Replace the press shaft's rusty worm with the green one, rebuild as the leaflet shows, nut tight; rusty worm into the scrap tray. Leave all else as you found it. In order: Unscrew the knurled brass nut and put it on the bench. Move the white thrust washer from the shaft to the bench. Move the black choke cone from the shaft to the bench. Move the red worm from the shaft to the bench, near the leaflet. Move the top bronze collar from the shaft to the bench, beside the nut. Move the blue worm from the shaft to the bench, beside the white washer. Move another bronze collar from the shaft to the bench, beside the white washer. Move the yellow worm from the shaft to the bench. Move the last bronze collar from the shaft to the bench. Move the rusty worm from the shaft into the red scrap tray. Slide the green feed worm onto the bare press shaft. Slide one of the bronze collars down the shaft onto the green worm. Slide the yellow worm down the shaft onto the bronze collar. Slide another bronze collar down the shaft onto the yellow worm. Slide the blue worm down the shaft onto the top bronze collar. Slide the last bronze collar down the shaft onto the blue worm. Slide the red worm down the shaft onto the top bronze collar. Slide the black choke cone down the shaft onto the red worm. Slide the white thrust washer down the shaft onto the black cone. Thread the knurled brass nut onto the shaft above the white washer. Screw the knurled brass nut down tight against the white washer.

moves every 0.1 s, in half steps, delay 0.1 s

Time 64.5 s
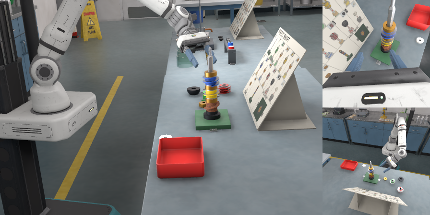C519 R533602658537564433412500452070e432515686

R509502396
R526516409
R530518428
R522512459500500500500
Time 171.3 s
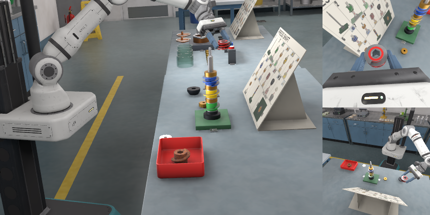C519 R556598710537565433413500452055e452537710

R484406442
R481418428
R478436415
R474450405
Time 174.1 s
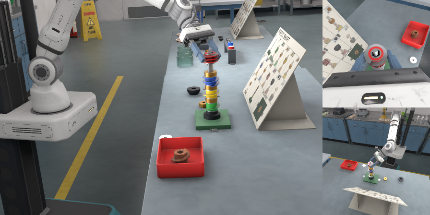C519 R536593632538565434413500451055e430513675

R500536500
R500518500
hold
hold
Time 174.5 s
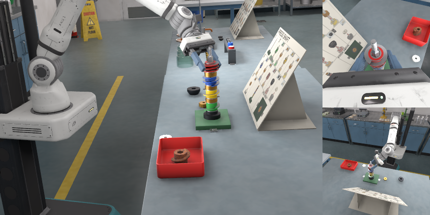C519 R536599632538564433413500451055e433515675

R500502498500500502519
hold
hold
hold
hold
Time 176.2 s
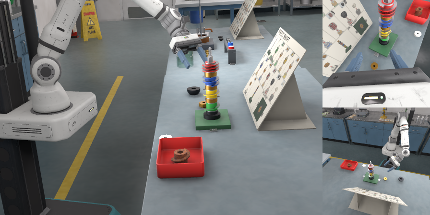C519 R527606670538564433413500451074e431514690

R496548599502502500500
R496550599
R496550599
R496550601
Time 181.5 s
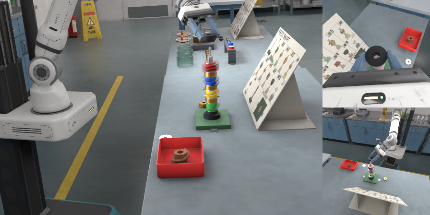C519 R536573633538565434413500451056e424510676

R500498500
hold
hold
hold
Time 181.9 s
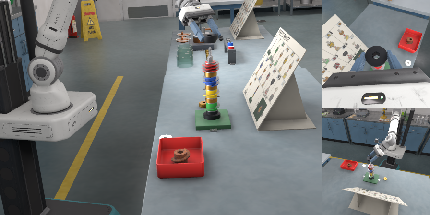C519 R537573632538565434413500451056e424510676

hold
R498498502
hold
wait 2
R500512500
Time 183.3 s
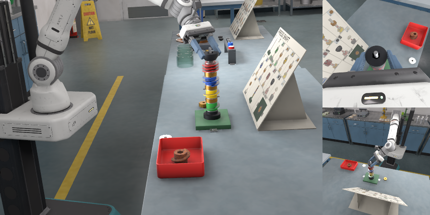C519 R536589632538564433413500451056e429513675

hold
hold
R500498500
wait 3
R500500500500500500514
hold
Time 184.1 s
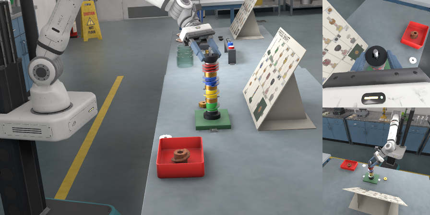C519 R536590632538564433413500451056e429513675

hold
hold
R498498502
R488492521
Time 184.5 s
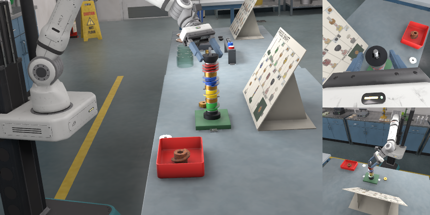C519 R536591632538564433413500451070e430513675

R474484544
R454478563
R438482564
R430504525
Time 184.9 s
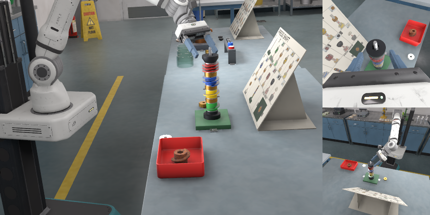C519 R533588638538564433413500451070e424510678

R431534472
R437554433502504502500
R439558425
R442558426
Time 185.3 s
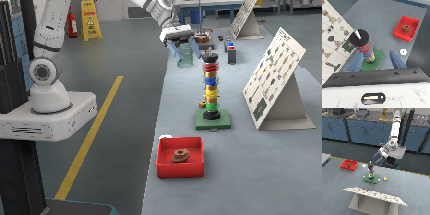C519 R518593637537564433413500451070e416507678

R443560424500502500500
R449562423
R453566424
R457568423500504500500
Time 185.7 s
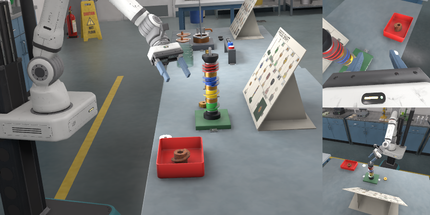C519 R507605621536565433412500453070e415507672

R462570424
R464572426
R467576429500502502500
R474576446
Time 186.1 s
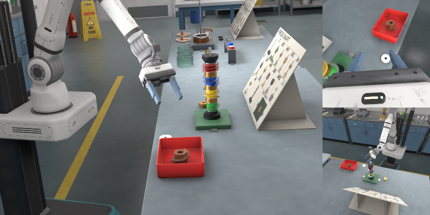C519 R500618607536565432411501454070e421510664

R485572466500502500500
R493546485
R497520496
hold
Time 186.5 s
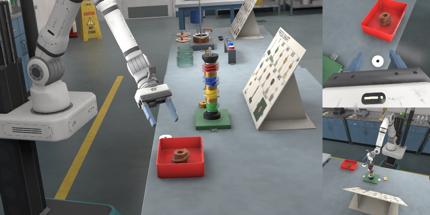C519 R495633597534565432411500455070e429516657

hold
R500522500500500500488
R500544500
R500558500
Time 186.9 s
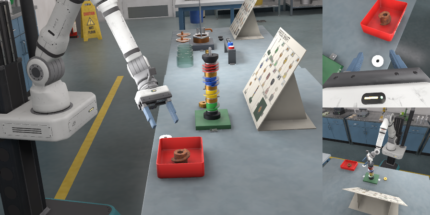C519 R495635597535565432411500455066e431517656

R500552500
R498532500
R500512500
hold
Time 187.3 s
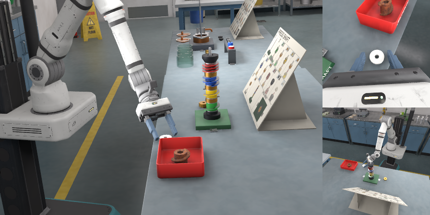C519 R495645597535565432411500455058e438522653

hold
R500500500500500500469
hold
hold
hold
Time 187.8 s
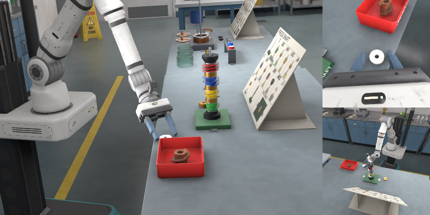C519 R495645597535564432411500455056e438523652

hold
hold
R500496500
R500470500
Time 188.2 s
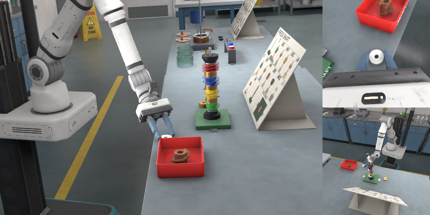C519 R495645597535565432411500455039e438523652

R498440500
R498410500
R500396500
R502388500
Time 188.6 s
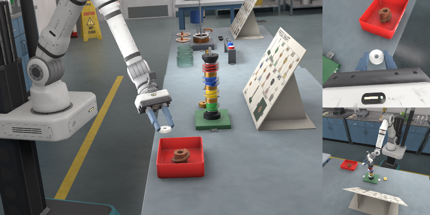C519 R495635597535565432411500455039e431516656

R500386502500498500500
R505386503
R509386506
R517388513498498500500
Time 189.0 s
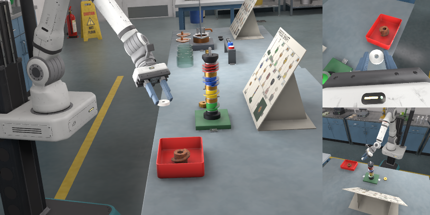C519 R495612597535565432411500454039e414507664

R527392521
R539402531
R551412540
R564426552500498500500
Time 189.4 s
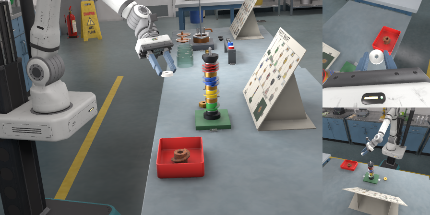C519 R500590602535564432411500454039e404504670

R574440560
R581460567
R586474570500498500500
R586488572
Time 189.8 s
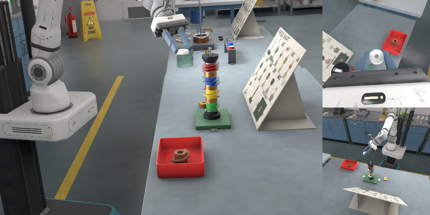C519 R515577614536565433412500453039e409505672

R586496570
R577502564500498498500
R564504552
R537502529
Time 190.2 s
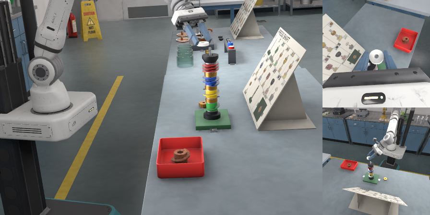C519 R532576629536565433412500452039e421509675

hold
R500498500
hold
hold
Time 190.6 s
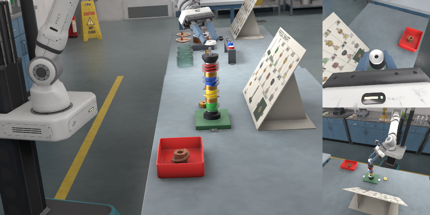C519 R536576632537564433412500452039e425511676

R498506498
R498510498
R498516500
R500520500
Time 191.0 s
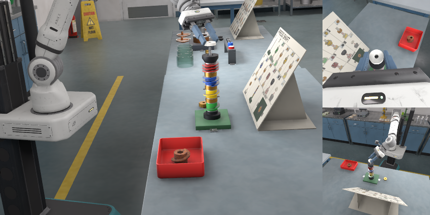C519 R536577632537564433412500452039e425511676

R500524500
R500528500
R500530500
R500528500
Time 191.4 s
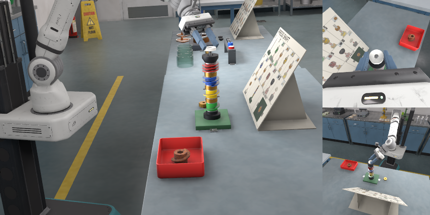C519 R536582632537564433412500452039e427512676

R498518500
hold
hold
hold
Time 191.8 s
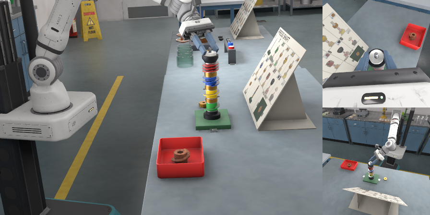C519 R536585632537564433413500452039e428512676

R500500500500500500500
hold
hold
hold
R500500500500500500517
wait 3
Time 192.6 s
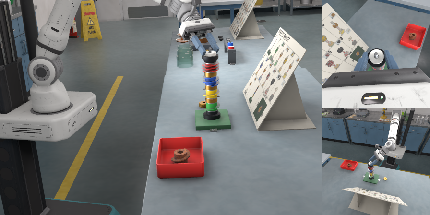C519 R536586632537564433413500451049e428512676

R500498500
R495480507
R492458518502502502500
R485472538511510506500
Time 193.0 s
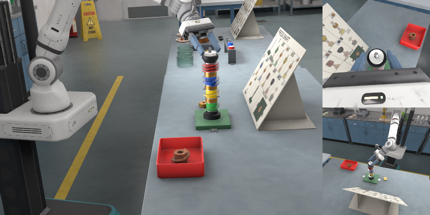C519 R536585633537564433413500452056e427512676

R485512554525522511500
R488558562534530515500
R492586559538532515500
R492600559539532512500
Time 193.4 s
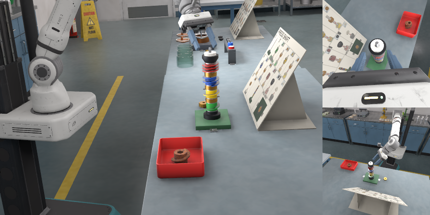C519 R533583641527573437408501461056e429513678

R494600558541532510500
R496598558540534506500
R495598556540534504500
R498598558541532502500
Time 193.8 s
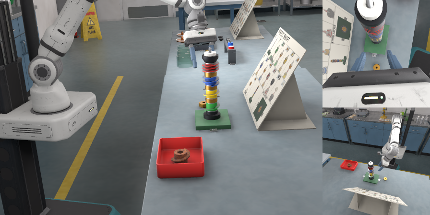C519 R532606655506591459401501486056e440520678

R498596560541532500500
R500594559540532498500
R501594555538530496500
R500588541530522496500
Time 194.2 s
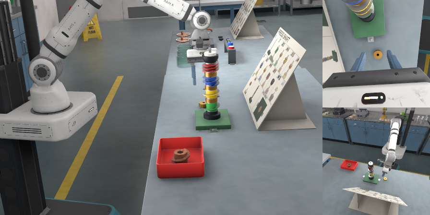C519 R531626667499599485400500510056e448526677

R499576523518512496500
R500548510508506498500
hold
hold
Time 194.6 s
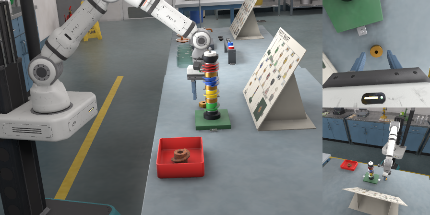C519 R531641673500600500402500521056e453531675

hold
R498522500
R498540500
R500536500
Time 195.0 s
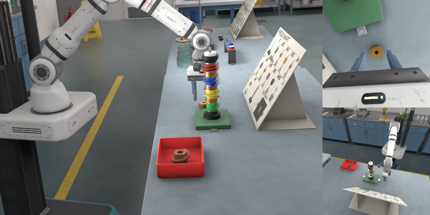C519 R531643673500600500402500521056e454531675

hold
hold
hold
R498500500500500498469
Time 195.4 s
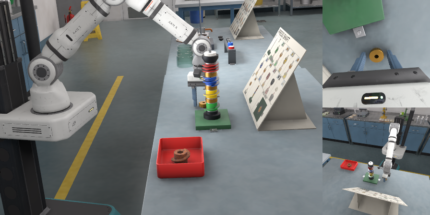C519 R531647673500600500402500521056e456533675

hold
hold
hold
hold
